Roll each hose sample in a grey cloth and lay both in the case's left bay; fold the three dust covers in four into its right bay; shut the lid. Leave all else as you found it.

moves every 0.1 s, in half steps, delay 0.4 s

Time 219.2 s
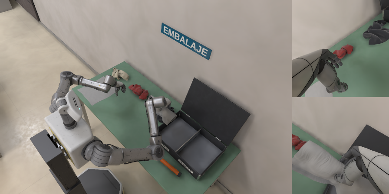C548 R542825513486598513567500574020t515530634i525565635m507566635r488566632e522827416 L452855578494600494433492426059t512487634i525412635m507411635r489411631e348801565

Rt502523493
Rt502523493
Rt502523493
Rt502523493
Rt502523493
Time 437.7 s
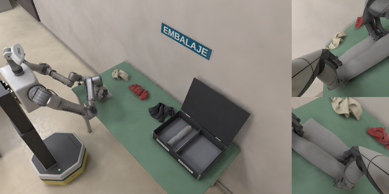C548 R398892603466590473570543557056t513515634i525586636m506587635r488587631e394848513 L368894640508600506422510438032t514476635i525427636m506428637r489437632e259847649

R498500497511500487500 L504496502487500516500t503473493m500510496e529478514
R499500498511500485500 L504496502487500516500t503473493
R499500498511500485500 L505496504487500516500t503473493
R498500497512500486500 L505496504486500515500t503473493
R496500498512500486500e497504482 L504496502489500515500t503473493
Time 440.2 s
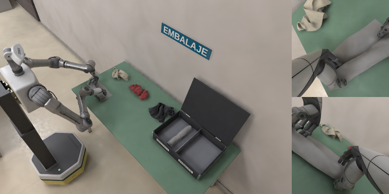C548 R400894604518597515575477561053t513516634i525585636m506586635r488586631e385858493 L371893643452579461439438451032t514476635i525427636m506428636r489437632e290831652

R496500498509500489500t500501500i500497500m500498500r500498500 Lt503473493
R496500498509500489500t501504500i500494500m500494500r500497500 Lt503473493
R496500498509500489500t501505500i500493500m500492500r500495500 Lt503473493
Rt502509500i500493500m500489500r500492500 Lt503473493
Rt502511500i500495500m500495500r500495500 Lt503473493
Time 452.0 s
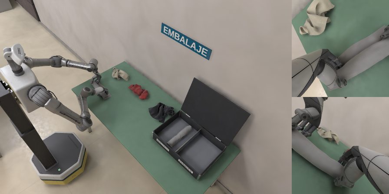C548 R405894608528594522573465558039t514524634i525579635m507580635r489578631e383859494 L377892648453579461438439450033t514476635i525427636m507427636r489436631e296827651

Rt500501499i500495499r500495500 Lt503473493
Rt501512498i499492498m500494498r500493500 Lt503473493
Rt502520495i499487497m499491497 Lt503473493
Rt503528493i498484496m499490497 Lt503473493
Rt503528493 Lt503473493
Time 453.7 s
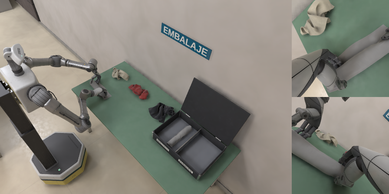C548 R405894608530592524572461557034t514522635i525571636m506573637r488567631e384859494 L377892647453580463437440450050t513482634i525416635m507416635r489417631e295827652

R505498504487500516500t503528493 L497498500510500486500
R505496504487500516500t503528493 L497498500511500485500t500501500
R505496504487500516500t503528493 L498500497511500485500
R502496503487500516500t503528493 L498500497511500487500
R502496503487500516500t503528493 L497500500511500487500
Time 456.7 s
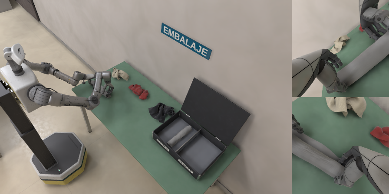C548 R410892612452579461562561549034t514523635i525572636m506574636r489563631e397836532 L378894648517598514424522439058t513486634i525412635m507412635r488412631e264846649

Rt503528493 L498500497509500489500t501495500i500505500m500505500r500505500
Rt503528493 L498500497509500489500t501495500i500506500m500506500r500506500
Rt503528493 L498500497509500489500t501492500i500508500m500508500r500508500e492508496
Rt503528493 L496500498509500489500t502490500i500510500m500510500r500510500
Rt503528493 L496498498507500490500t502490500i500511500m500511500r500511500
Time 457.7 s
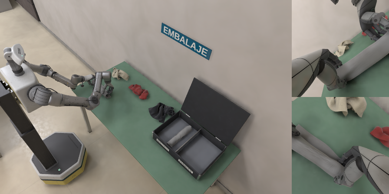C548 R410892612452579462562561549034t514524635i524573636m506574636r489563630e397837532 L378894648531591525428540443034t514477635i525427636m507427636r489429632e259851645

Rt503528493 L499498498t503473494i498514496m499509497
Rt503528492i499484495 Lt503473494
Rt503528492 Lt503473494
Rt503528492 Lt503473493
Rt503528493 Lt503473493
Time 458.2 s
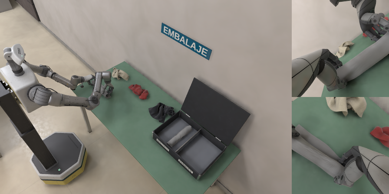C548 R410892612452579462562561549034t514523635i524573636m506574636r489562630e397837532 L378894648533591526429542444033t514478634i525428636m507428636r488433632e259851645

Rt503526493i499485496m500490497r500501500 Lt503473493
R499496498t501516496i499494498m500497498r500508501 Lt503473493
R498496497502500499500t500502499i500505499m500505499r500516501 Lt503473493
R496494498t499494499i500510499m500509499r500520501 Lt503473493
R498496497503500500500t499492499i500510499m500509499 L499498498498500501500t503473493
R498496497502500499500t499492500 L503498500494500509500t503473493
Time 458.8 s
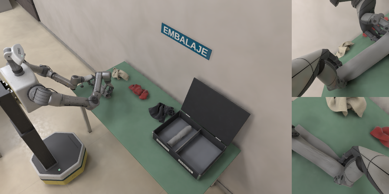C548 R410892612452579462562561549034t514524635i525573636m506574636r489564630e397837532 L378894648533591526429542444033t514478635i525428636m506428636r488433632e259851645

R497496495503500498500t500500501i500499500m500499500r500499500 L504496502489500515500t503473493
R498496497504500495500t500499500i500501500m500500501r500501500 L505496504487500516500t503473493
R499496496507500493500t499497500i500504501m500503501r500505500 L505494504487500516500t503473493
R499496498509500489500i500505500m500505500 L504492502489500515500t503473493
R499496498510500486500 L504494502489500515500t503473493
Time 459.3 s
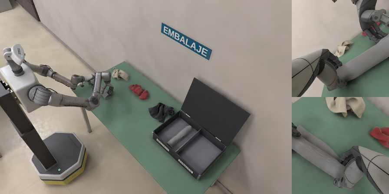C548 R409892612454581464563559550051t513517634i525584635m506584635r489584632e397838530 L379894649527594522427535442033t514478635i525428636m506428636r488434632e261850647

R496498498511500487500 L505494504487500516500t503473493e529474516
R498498497512500486500 L505496504487500516500t503473493
R499500498511500485500 L505494504487500516500t503473493
R499500498510500486500 L504494502487500516500t503473493
R498498497511500487500e502506482 L504494502487500516500t503473493
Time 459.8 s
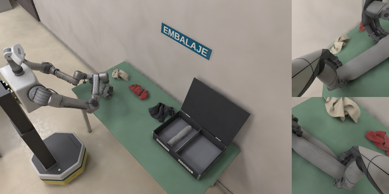C548 R410891612462588471569548555057t513515634i525588635m506588635r489588631e397840525 L380893649513599510423516439033t514477635i525428636m506428636r488434632e267844651

R498500497512500486500 L505494504489500515500t503473493
R499500498512500486500 L505496504489500515500t503473493
R499500498511500487500 L505496504487500516500t503473493
R497500500510500486500 L504496502487500516500t503473493e532474507
R497500500511500485500 L504494502489500515500t503473493
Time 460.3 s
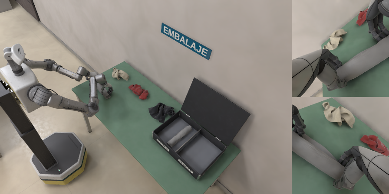C548 R410892612475595481574532559057t513515634i525588635m506588635r489588631e397844518 L381893650497600498422497438033t514477635i524428636m506428636r488434632e274838653

R496500498512500486500 L505496504489500515500t503474493
R498500497511500487500 L505496504487500516500t503474493
R499500498510500486500 L505496504486500515500t503474493
R498500497511500485500 L505496504486500515500t503474493
R496500498512500486500 L502496503489500515500t503474493
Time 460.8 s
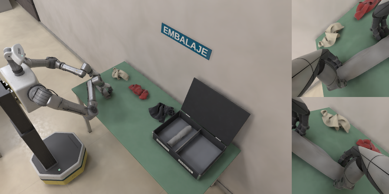C548 R411892613488599491577515562057t513515634i525588635m506588635r489588631e395847512 L382893651482597486424477440033t514477635i524428636m506428636r488434632e282833655

R498502497512500486500 L502496503489500515500t503474493
R499502498511500485500 L504498502487500516500t503474493
R499502498510500486500 L505498504489500515500t503474493
R497502500511500487500e494508487 L505498504489500515500t503474493
R497500500512500486500 L503498505489500515500t503474493
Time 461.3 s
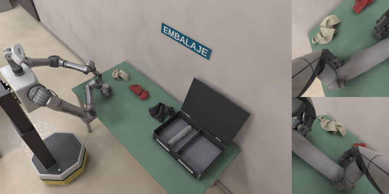C548 R411893613501600502578498562057t513514634i525588635m506588635r489588631e393851507 L382892651468591474429459444033t514477634i524428636m506428636r488434632e291828654

R499502498511500485500 L502500503487500516500t503474493
R497502500509500489500 L502498503489502513500t503474493
R497500500505500494500 L500498500495502506500t503474493
Lt503474493i499516495
Lt503474493
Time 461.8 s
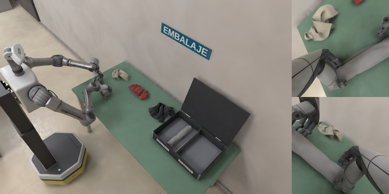C548 R412894613515598512577481561058t513514634i525588635m506588635r489588631e390854503 L383892652454581463437442449033t514477634i524428636m506428636r488435632e302823649

Lt503474493
R499498498 Lt503474493
Lt503474493
L496496498t503474493
Lt503474493
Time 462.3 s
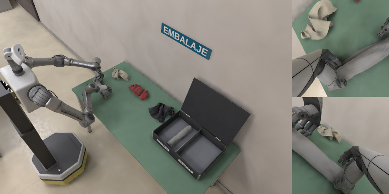C548 R412894613517597514576478561058t513514634i525588635m506588635r489588631e389855502 L384892652452579462438439451033t514477634i525428636m506427636r488435632e304822648

L496498498t503474493
Lt503474493
Lt503474493
Rt501503500i500499500m500499500r500499500 Lt503474493
R499498498504500495500t501506500i500495500m500495500r500495500 Lt503474493
R497498500507500493500t501506500 Lt503474493
R496498498507500490500t501505500i500495500m500495500r500495500 Lt503474493
R496498498509500489500t501505500i500495500m500495500r500495500 Lt503474493
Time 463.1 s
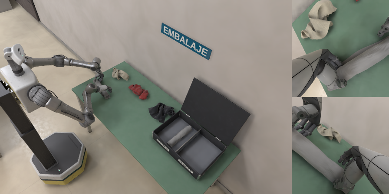C548 R412894613517598514576478561058t513514634i525588635m506588635r489588631e389855502 L383892652452579462438439451033t514477634i525428636m506427636r488435632e304822648

R496500498509500489500t501507500i500492500m500492500r500492500 Lt503474493
R496500498509500489500t502510500i500490500m500490500r500490500 Lt503474493
R496500498509500489500t502511500i500489500m500489500r500489500 Lt503474493
R496500498509500489500t502511500i500496500m500495500r500494500e494504495 Lt503474493
Rt500500499i500494500m500494500r500495500 Lt503474493
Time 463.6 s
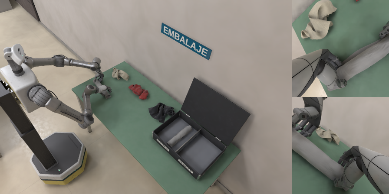C548 R412894613525595520574468559045t514520634i525580635m506581635r489581632e386857499 L383892652452579462438439451033t514477634i525428636m506428636r488435632e304822648

Rt501507498i499496499m500496498r500494499 Lt503474493
R498498501502500499500t502516496i499491498m500493498r500493499 Lt503474493
Rt503526494i498488496m500493497 Lt503474493
Rt503529493i499487496m500492497r500495498 Lt503474493
Rt503529493 Lt503474493
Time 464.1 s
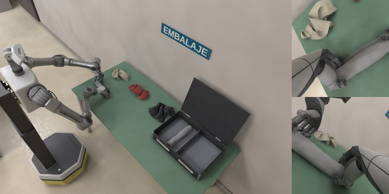C548 R412894613533591526571458556034t514522635i525572636m506573637r489571632e385858498 L384892652452579462438439451033t514476634i525427636m506428636r488436632e304822648

Rt503528493 Lt503474494
Rt503528493r500496499 Lt503474494
Rt503528493 Lt503474494
Rt503528493 Lt502480495i499511497m500506497r500497500
Rt503528493 L496494498500500497500t500492498i500500499m500497499r500489500
Rt503528493 L495494496t499503499i500491499m500490499r500483500
Rt503528493 Lt499506499i500490499m500490499
R500498500495500503500t503528493 L496494498502500499500t499508500i500490499m500491499r500489499
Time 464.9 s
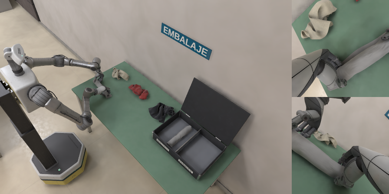C548 R412894614533591527571458556033t514522635i525570635m506572636r489570632e384858498 L383892652452579462438439451033t514477635i525427636m506428636r488435632e304822648

R503496500491500511500t503528493r500496499 Lt500501500i500499500m501500500r500499499
R504496502489500515500t503528493 L496496498502500496500t500501500i500500501m501500500r500498500
R505496504486500515500t503528493 L496496498504500492500t499503500i500498500m500497500r500496500
R503494505486500515500t503528493 L496496498507500490500t499506500i500495500r500494500
R502492503487500516500t503528493r500496499 L496496498509500489500
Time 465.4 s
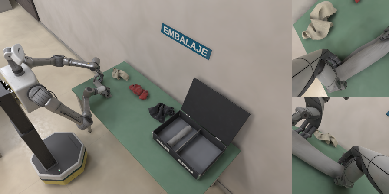C548 R412894614529593524573462558033t514522635i526570635m507572636r489569632e385857499 L383891652453580463437440450050t513482634i525416635m506416635r488417631e302823649

R502494503487500516500t503528493 L497498500511500487500m500498500
R503494505487500516500t503528493e521478527 L497498500511500485500e476506512
R505496504487500516500t503528493 L496500498511500485500
R505494504487500516500t503528493r500497499 L497498500510500486500
R505494504487500516500t503528493 L499500498510500486500
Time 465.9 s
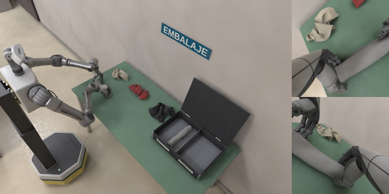C548 R413893614515598512577481561033t514522635i526570635m507572636r488567631e390854504 L383891652461587469432451446057t513486634i525412635m506413635r488412631e296825652

R504496502486500515500t503528493 L497500500511500487500
R502496503488500514500t503528493 L496500498511500485500
R504496502489500515500t503528493 L496500498511500485500
R505494504487500516500t503528493 L496500498510500486500
R503496505487500516500t503528493 L499498498511500487500
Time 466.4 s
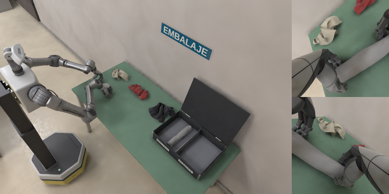C548 R414893615499600499578501562033t514523635i526570635m507573636r488567631e394849511 L384892653473594479426466442058t513486634i525412635m507412635r488412631e289828655

R503496505487500516500t503528493 L499500498512500486500
R504496502487500516500t503527493 L498500497511500485500
R504494502488500514500t503527493 L496502498510500486500
R505496504488500514500t503527493 L499500498510500486500
R505496504487500516500t503527493 L497502500512500486500
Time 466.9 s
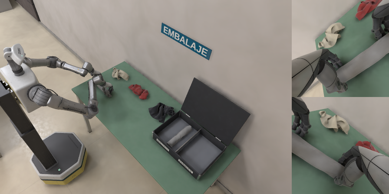C548 R414893616484598487576521561033t514523635i526571636m507573636r488566631e396844518 L384892653487599490423483439058t513486634i525412635m507412635r488412631e282832655

R504498502487500516500t503527493 L496500498511500485500
R504498502489500515500t503527493r500498500 L496500498511500485500e483512497
R505496504489500515500t503527493 L499500498510500486500
R504498502487500516500t503527493 L499502498511500487500
R505498504487500516500t503527493r500498499 L498504497512500486500
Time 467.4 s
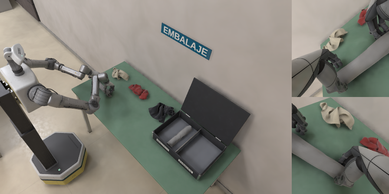C548 R415892617469592475572540557033t514523635i526571636m507573636r488565631e398839526 L384893653500600500422500438058t513486634i525412635m507412635r488412631e276838653

R504498502488500514500t503527493 L498502497511500485500
R502498503488500514500t503527493 L498502497510500486500
R501498502493500510500t503527493 L499500498507500490500
Rt503527493 Lt500499500
Rt503527493
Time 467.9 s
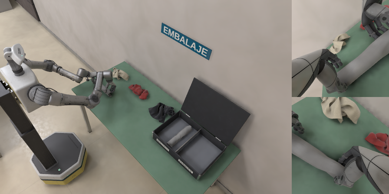C548 R416892617456582465565557551033t514523635i526571636m507573636r488563630e398833536 L385893653514599511423517439058t513486634i525412635m507412635r488412631e271842651

Rt503527493
Rt503527493
Rt503527493
Rt503527493 L497498500502500499500t500497500i500503500m500502500r500503500
Rt503527493 L495498496505498494500t501495500i500505500m500505500r500505500
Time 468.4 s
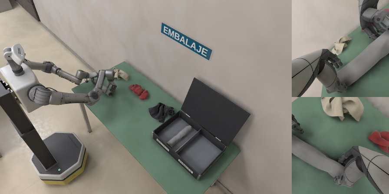C548 R417892618452579462562561549033t514523635i526571636m507573636r488563630e397831539 L385894653518597514424523439058t513486634i525412635m507412635r488412631e269844650

Rt503527493 L491498491507496490500i500505500
Rt503527493 L490498490507496490500t501496500i500505500m500505500r500505500
Rt503527493 L493498493510498490500t501494500i500506500m500506500r500506500
Rt503527493 L494500495510498490500t501492500i500509500m500508500r500509500
Rt503527493 L495500496509500489500t502490500i500510500m500510500r500510500
Rt503527493 L496500498509500489500t502490500i500511500m500511500r500510500
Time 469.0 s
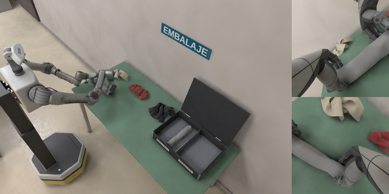C548 R417892618452579462562561549033t514523635i526571636m507573636r488563630e397831539 L384893653523595519427530439048t513482634i525417635m507417635r488417631e267847648

Rt503527493 L496500498506500491500t502490500i500506500m500505500r500505500
Rt503527493 L499500498504500495500t500501500i499503500m500506500r500504500
Rt503527493 Lt501491498i499508498m500504498r500504500
Rt503527493 Lt502482496i499513497m500507498r500506500
Rt503527493 Lt503473493i498516495m500509496
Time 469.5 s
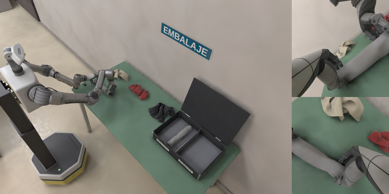C548 R417892618452579462562561549033t514524635i526571636m507573636r488563630e397831539 L383893652532591526430541441034t514477635i526426637m507427636r488430631e264850645

Rt503527493 Lt503473493m500509497
Rt503527493 Lt503474493
Rt503527493 Lt503474493
Rt503527493 Lt503474493i499517495
Rt503526493 Lt503474493
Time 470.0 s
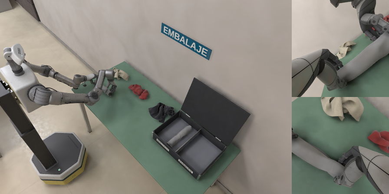C548 R417892618452579462562561549033t514524635i526572636m507573636r488563630e397831539 L383894652532591527431542442033t514477634i525427636m507428636r488436631e263851645

R498496497t502523494i498489497m500492497r501502501 Lt503474493
R498496497500498500500t501510498i499500499m500501499r500511502 Lt503474493m499509497
R497496495t499496499i499512499m500511499r500520501 Lt503474493
R497494495500498500500t498490499i500515499m500513499r500517501 Lt503474493
R497494495t498487500i500514500m500513500r500514500 L499498498498502504500t503474493e510490510
R495496496501498502500t499491500i500507500m500506500r500509500 L503498500491502511500t503474493e517482517
R495496496500496500500t500500501i500498500m500498500r500503499 L505496504486500515500t503474493
R498496497502498496500t500499500i500499500m500499500r500503500 L505496504487500516500t503474493
